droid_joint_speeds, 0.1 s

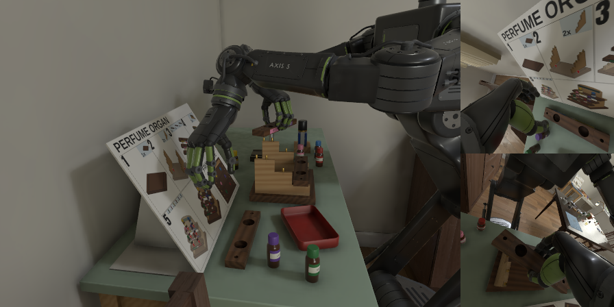R joints 70 25 -65 86 108 -101 -81, 413 -65 968, 0 1 -100, -81 59 0, 35, tips 15 20 124, 21 71 125, 4 70 125, -13 69 121, -28 68 109. L joints 78 34 -75 76 49 -93 66, 601 260 947, -22 5 -97, -84 -53 16, 56, tips 15 -12 125, 21 -82 125, 4 -83 125, -12 -83 122, -27 -81 111. Torso joints 431. Base. Camera 594 846 1185, -4 -95 -31, -100 5 -4

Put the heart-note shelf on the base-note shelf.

[0.30, -0.37, -0.49, -0.25, 0.22, -0.11, -0.62, 0.78, 0.000, 0.000, 0.000, 0.000, 0.000, 0.000, 0.000, 0.000, 0.000, 0.000, 0.000, 0.000, 0.000, 0.000, 0.000, -0.01, 0.00, 0.00, 0.00, 0.00, 0.01, 0.00, 0.42, 0.000, 0.000, 0.000, 0.000, 0.000, 0.000, 0.000, 0.000, 0.000, 0.000, 0.000, 0.000, 0.000, 0.000, 0.000, 0.004, 0.000, 0.000, 0.00]
